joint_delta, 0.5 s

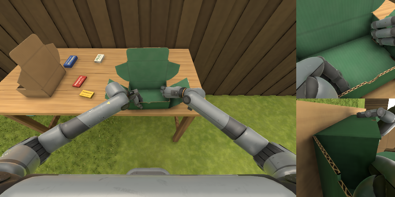R joints 17 43 -39 100 67 -26 -89, 617 -120 40, 78 11 -61, -10 99 5, 0, tips 17 41 122, 24 56 124, 6 57 123, -14 59 120. L joints 22 40 -47 110 40 -62 64, 500 43 41, -31 -44 -84, -95 8 31, 0, tips 17 -41 122, 24 -55 122, 6 -57 123, -13 -57 120. Torso joints 679. Base. Head 0 54. Camera 121 1 644, 59 0 -81, 0 -100 0

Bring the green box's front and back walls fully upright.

R495501495495514517473500t503507498i499493497m500499500r500499500 L506506508517515478505501t500501500i500499500m500499500r500499500 B500500500 E499500
